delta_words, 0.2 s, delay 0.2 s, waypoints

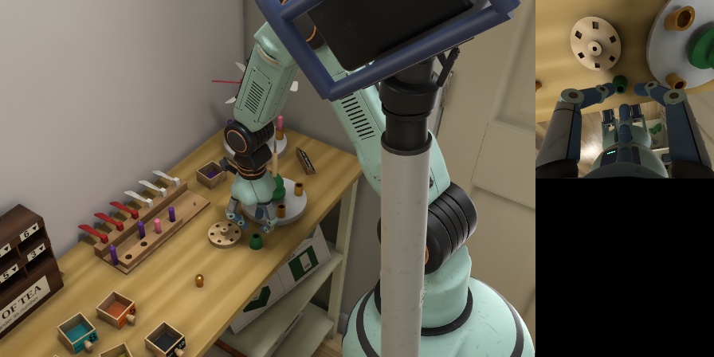R -15 972 976, 5 100 3, 97 -5 25, 32, tips 0 -24 146, 20 12 145, -21 12 146. Base. Camera 1815, 1 65 76, 100 -1 0

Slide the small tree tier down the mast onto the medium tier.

R left 1 down 8 near 9 tipnear 2 cw 3 tipleft 2 open 3t500499501i502501501m499501501 B500500500
